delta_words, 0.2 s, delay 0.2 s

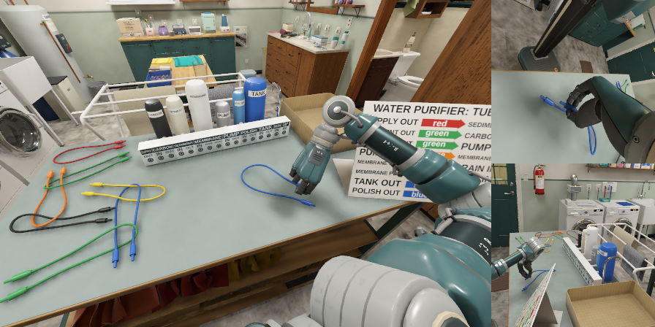R 168 415 345, -12 97 21, -46 13 -88, 8, tips 15 35 123, 24 58 125, 6 59 124, -10 42 56, -22 41 51. Base. Head -36 43. Camera 1352, 0 68 73, 100 0 0

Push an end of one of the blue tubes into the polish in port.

R left 27 up 1 away 11 tipaway 9 ccw 27 tipright 1 close 8t502514495i499491497m500493497r500500500l501499501 B500500500
